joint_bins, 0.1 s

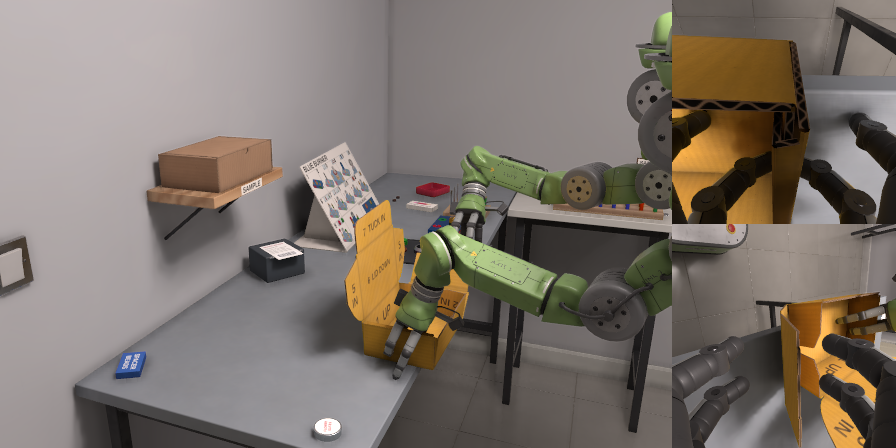R joints 27 -11 75 33 105 -153 -39, 467 -231 985, -3 68 -74, 4 74 68, 60, tips 18 -39 146, 18 38 146, -18 37 147, -18 -38 146. L joints -12 -19 48 73 27 -100 -48, 520 117 881, 33 -1 -94, 2 100 0, 107, tips 18 59 149, 18 -64 143, -18 -12 145, -18 9 143. Torso joints 791. Base. Camera 193 1173 1525, 38 -87 -31, -92 -40 -2

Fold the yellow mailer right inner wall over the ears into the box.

131 144 107 127 123 135 116 122 128 128 128 128 128 128 128 128 128 128 128 128 128 128 128 128 128 128 128 225 128 130 127 128 128 128 128 128 128 128 128 127 128 128 128 128
